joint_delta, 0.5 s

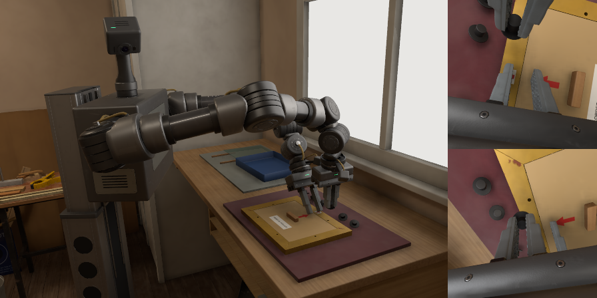R joints 104 -2 -122 55 -63 32 42, 648 -58 81, 1 11 -99, -94 -34 -4, 12. L joints 92 14 -106 88 -42 -3 99, 606 -21 43, 25 -49 -83, -90 -44 -1, 26. Torso joints 669. Base. Camera 415 -1068 556, -8 96 -28, 100 6 -5

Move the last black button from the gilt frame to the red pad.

R427566623488573468617488 L540460516599427464632499 B500500500
